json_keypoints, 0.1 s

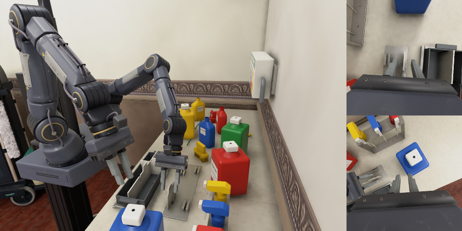R 438 -342 252, 35 -13 -93, -35 -94 0, 20. L 495 -157 78, 0 -43 -90, -100 0 0, 38. Base. Camera 707 -747 593, -28 89 -35, 96 28 -4
{"right": {"points": [396.1, -326.1, 363.1, 445.2, -322.8, 251.8, 431.1, -360.8, 251.8]}, "left": {"points": [495.3, -105.2, 186.2, 466.0, -156.6, 77.9, 523.8, -156.7, 77.7]}, "base": [0.0, 0.0, 0.000]}

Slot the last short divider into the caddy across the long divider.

{"right": {"points": [396.2, -325.9, 363.1, 445.4, -322.6, 251.9, 431.2, -360.6, 251.9]}, "left": {"points": [495.2, -104.8, 179.3, 484.9, -156.3, 71.0, 504.9, -156.3, 70.9]}, "base": [-0.2, 0.0, 0.000]}
